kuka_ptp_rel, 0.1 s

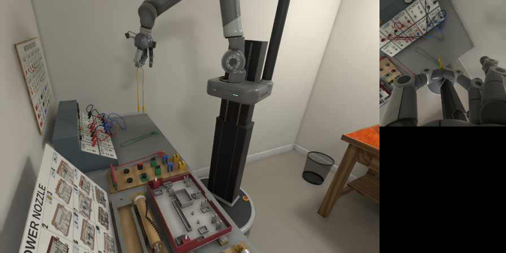R joints 63 8 10 115 -25 53 91, 333 -428 421, 4 -25 -97, -88 -47 9, 0, tips 0 -10 159, 30 95 177, 0 7 163, -30 94 176. Torso joints 921. Base. Camera 1078 494 609, -73 -54 -43, -62 79 6

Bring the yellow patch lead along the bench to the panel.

; hold
